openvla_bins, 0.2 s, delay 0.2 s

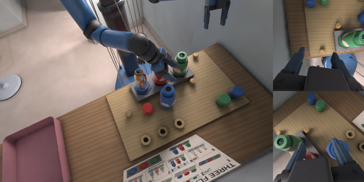R 166 -87 660, 71 38 60, -14 90 -41, 70. L 390 -334 723, 19 76 62, -98 18 8, 70. Base. Camera 829, -15 -43 -89

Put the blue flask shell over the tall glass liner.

123 143 129 127 135 117 190 128 128 128 128 128 128 191 128 128 128
